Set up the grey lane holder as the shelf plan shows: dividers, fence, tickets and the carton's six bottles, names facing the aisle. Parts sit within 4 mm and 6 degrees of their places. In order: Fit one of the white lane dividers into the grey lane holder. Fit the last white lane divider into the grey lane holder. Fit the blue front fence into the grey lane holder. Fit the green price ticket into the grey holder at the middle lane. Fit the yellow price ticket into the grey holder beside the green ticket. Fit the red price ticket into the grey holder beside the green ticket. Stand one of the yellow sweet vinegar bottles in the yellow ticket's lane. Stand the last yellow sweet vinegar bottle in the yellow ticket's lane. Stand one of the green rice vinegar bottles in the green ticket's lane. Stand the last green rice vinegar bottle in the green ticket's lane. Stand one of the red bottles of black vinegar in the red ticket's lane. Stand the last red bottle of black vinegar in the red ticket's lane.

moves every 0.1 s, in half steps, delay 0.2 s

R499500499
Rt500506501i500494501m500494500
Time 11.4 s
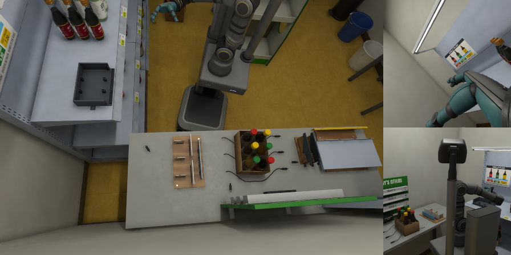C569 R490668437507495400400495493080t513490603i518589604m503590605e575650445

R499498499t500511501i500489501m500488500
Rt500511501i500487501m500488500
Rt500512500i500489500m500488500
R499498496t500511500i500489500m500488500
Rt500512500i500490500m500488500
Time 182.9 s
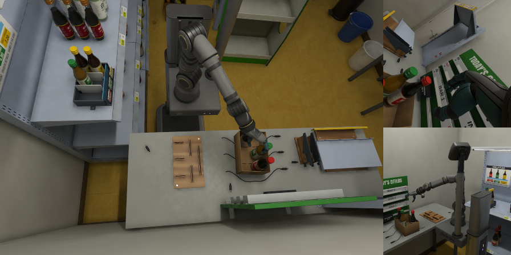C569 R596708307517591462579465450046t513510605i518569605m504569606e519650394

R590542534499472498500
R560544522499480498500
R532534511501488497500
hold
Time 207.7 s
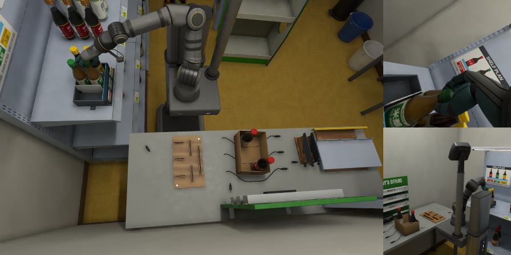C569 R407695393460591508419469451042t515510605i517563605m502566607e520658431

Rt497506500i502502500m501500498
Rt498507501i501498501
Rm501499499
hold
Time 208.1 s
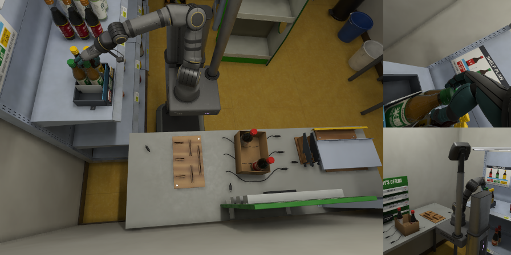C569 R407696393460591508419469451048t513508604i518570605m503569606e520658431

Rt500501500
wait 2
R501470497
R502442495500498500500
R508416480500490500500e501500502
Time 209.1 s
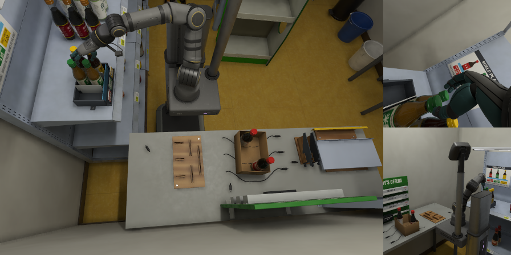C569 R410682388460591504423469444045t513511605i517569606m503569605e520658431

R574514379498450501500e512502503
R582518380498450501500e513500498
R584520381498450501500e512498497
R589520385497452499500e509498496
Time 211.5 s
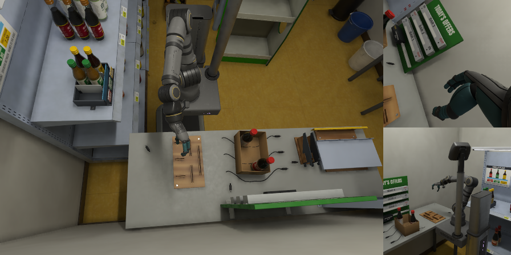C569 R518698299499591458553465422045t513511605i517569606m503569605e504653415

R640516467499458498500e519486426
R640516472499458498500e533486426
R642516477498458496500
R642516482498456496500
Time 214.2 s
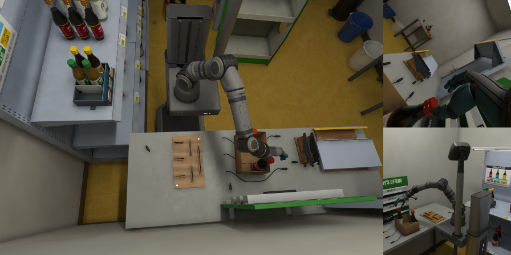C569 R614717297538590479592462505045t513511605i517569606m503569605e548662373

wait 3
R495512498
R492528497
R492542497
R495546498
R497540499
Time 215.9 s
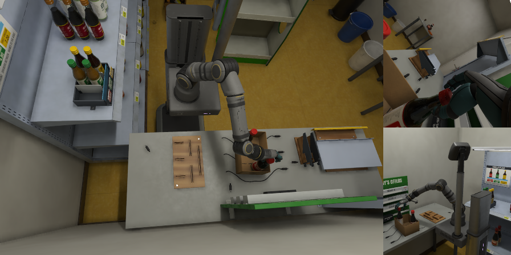C569 R613727297538590479592462505034t513517605i518564606m503563605e549664371

Rt499507499i500494499m500489498
Rt499511498i500491499m500488498
Rt499515496
Rt499516496
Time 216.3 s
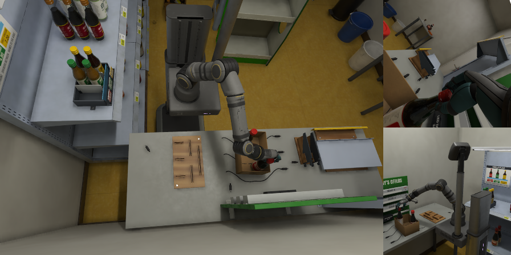C569 R613727297538590479592462505025t513519605i518557606m503558606e549664371

Rt499518495i499494498
Rt499520495
hold
hold
R497496499
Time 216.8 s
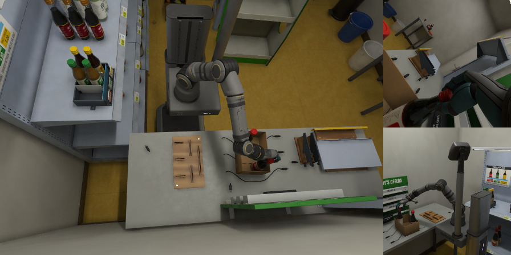C569 R613727297538590479592462505024t512521605i518557606m503558607e549664371

R497492499
R497480499
R498464501500502500500
R498442501500506500500
R498420501500510500500
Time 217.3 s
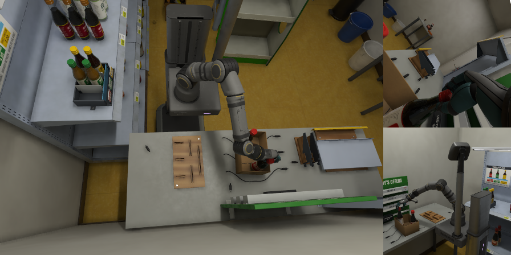C569 R613724297538590479593462504024t512521605i518557606m503558608e549663372

R496398502500512500500
R496380502500514500500
R494368501499518498500e475474539
R491362500499522498500
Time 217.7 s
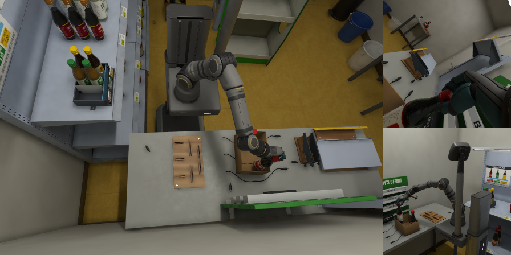C569 R613711297536590477593463499024t512521605i518557606m503558608e545659376

R481364498499524498500
R471370494500528500500
R453384490500532500500
R438400486500536500500
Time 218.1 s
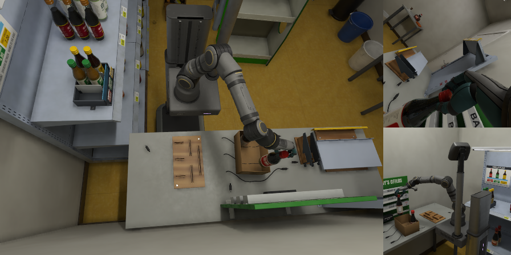C569 R611689297533590472592462487024t512521605i518557606m503558608e540655382

R420420481498540501500
R405440480498544501500
R394460479500546500500
R386474480500548500500
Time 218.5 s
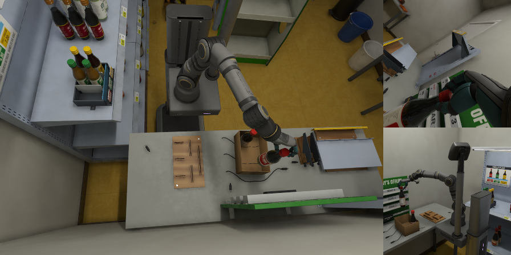C569 R599675294526590466587463467024t512521605i518557606m503558608e533652387

R379486481500550500500
R377492485498550501500
R374494488498550501500
R373494491498550501500
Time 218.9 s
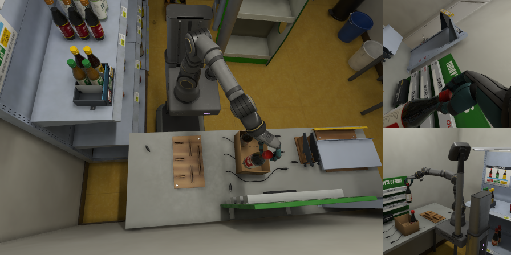C569 R580673290515590460574463444024t511521605i518557606m503558608e519650392

R372494494498550501500
R372496498500550500500
R371496501501550502500
R370496503501550502500
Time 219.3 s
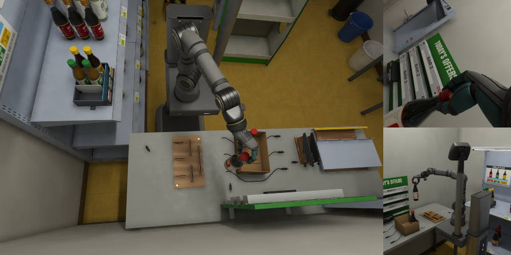C569 R556672289502590456553462424024t511521605i518557606m503558608e509650398

R370496508501550502500
R370498512501550502500
R369498515500550500500
R371498519500550500500e496506538
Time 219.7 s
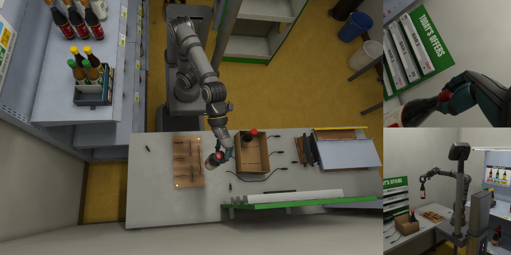C569 R537672290491590458533463413024t511521605i518557606m503558608e506651406

R370498521500550500500e499506534
R372498525501550502500e503504530
R371496528501550502500e509504527
R373496531501550502500e511502523
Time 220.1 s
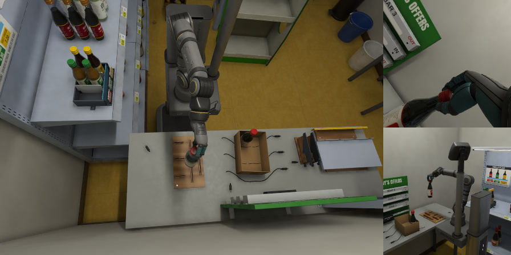C569 R515672294480590462507462408024t511521605i518557606m503558608e506652412

R373498536501550502500e512502521
R374498539501550502500
R375498541501550502500
R377498545501550502500
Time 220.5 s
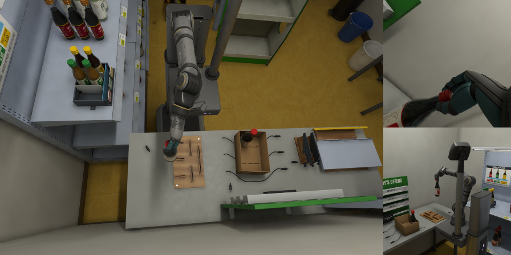C569 R491672300468590471478463410024t511521605i518557606m503558608e508653416

R378498546501550502500
R380498550500550500500
R381496554500550500500
R383496557500550500500
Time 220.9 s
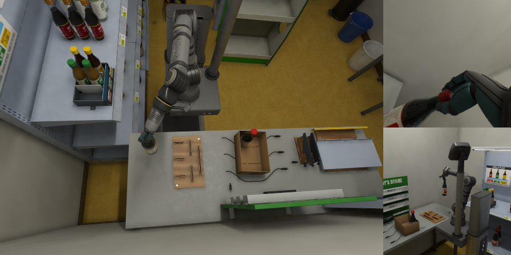C569 R473672307462590479456463418024t511521605i518557606m503558608e511652417

R387498560501550502500
R388498562501552502500
R390498563501550502500
R390498567503550501500
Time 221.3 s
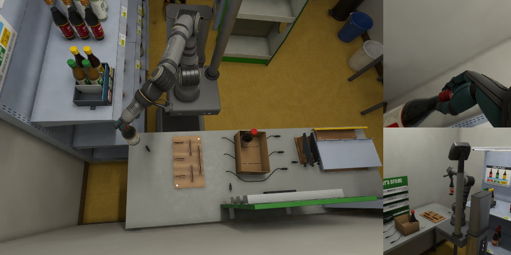C569 R452672319457590493433463436024t511521605i518557606m503558608e514652415

R394498570503550501500
R397498572500550500500
R400496573500550500500
R401496575500550500500
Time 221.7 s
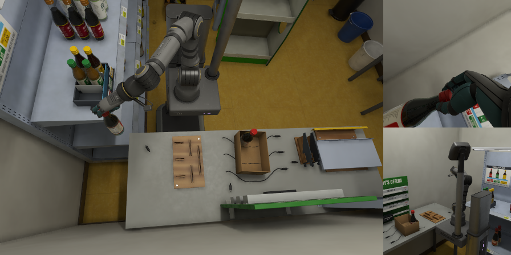C569 R436673329457590504419463455024t511521605i518557606m503558608e515650409

R405498578501550502500
R407498579501550502500
R411498582503550501500
R413496582503550501500
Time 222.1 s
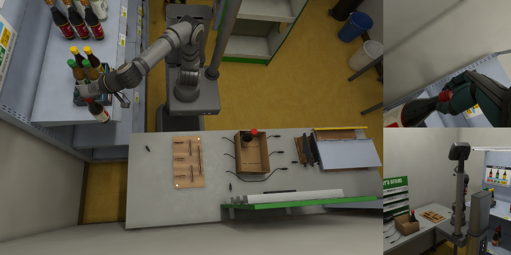C569 R418673345461590518409463483024t511521605i518557606m503558608e514650401

R418498582501550502500
R421500583501548502500
R426502581500546500500
R433504577500544500500
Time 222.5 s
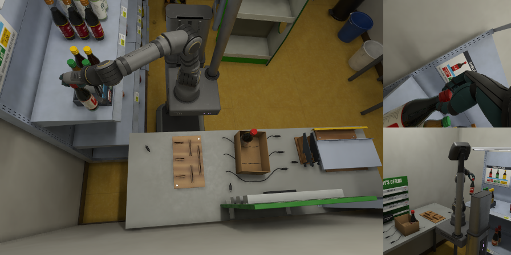C569 R405673359467590528407463509024t511521605i518557606m503558608e511651389

R444506567500538500500
R453508559501532502500e461526448
R466508544503524501500
R476506529503518501500
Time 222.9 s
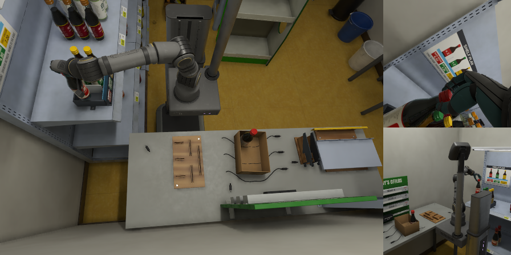C569 R395675371474590535411464529024t511521605i518557606m503558608e504654379

R486504518500512500500
R493500512500508500500
hold
hold
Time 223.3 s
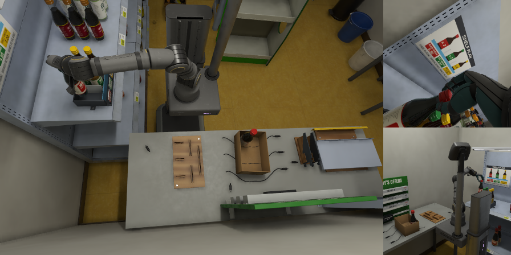C569 R393676374477590537414463535024t511521605i518557606m503558608e501657375

hold
hold
hold
hold
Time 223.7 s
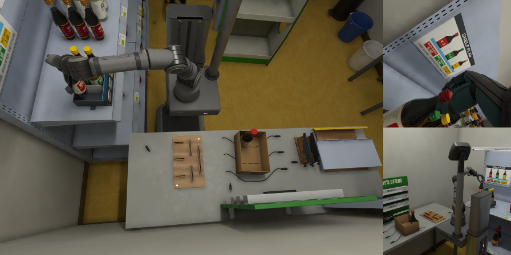C569 R393676374477590537414463535024t511521605i518557606m503558608e500657375

R505498497
hold
hold
hold
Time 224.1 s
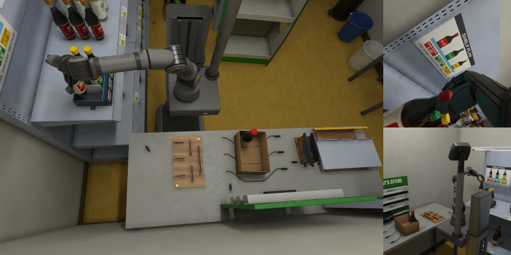C569 R393676374477590537414463535024t511521605i518557606m503558608e501657375

hold
hold
hold
hold
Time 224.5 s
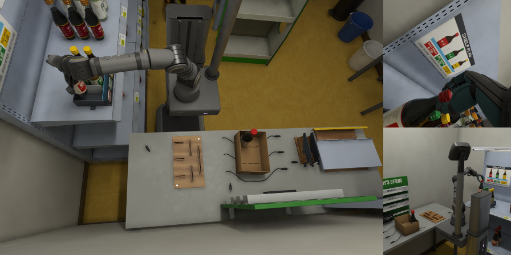C569 R393676374477590537414463535024t511521605i518557606m503558608e501657375

R501502497
R501506497
R499518498501502502500
R499528498
R497540499503502501500
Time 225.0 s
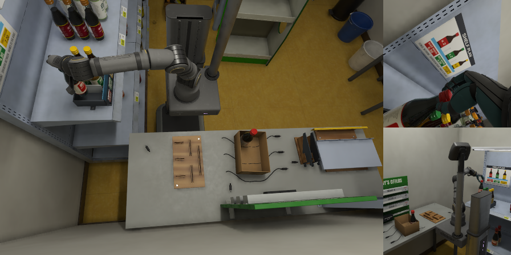C569 R393677374477590537414463535024t511521605i518557606m503558608e501657375

R497546499503502501500
R497550499503502501500
R497550499501502502500
R499546498501502502500
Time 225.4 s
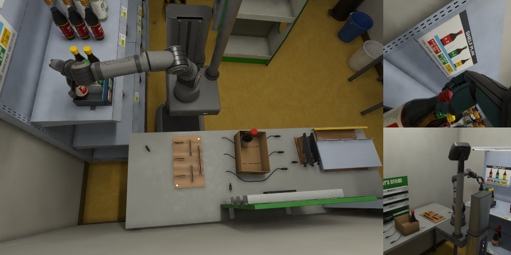C569 R392685374477589539415462536024t511521605i518557606m503558608e501657373

R499538498501502502500
R500530500
R500520500
R502514499
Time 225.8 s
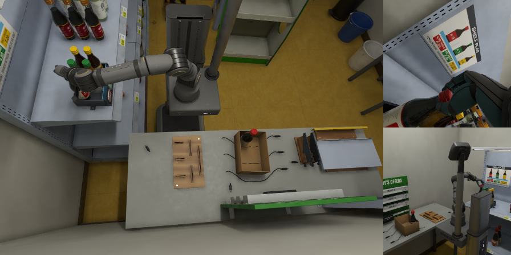C569 R392692374476589539416461537024t511521605i518557606m503558608e502658372

R501508497
hold
R501500497
R502500499
